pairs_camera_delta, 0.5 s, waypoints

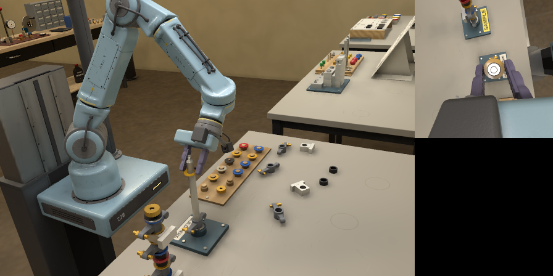R -25 75 917, -27 94 -20, -87 -15 48, 33. Base. Camera 666, -9 -90 -43

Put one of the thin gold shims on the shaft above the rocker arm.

position x=+7 y=+75 z=+36 rotation rx=+0.1 ry=-0.1 rz=-0.1 grip=-8
